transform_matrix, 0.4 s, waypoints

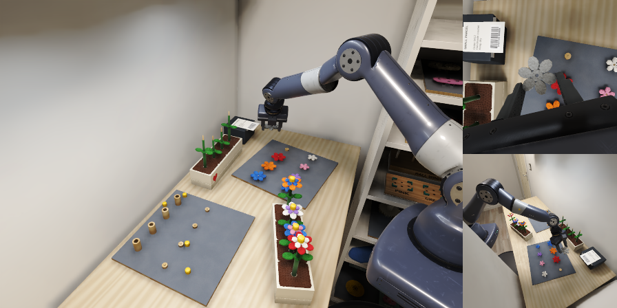R 725 -159 152, 28 -34 -90, -78 -63 -1, 54. Base. Camera 86 654 733, 60 -56 -57, -68 -73 -1
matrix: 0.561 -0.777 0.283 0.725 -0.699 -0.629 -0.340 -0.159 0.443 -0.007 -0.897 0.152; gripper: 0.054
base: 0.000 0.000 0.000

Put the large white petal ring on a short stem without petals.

matrix: 0.814 -0.416 0.405 0.778 -0.373 -0.910 -0.183 -0.049 0.445 -0.002 -0.896 0.190; gripper: 0.045
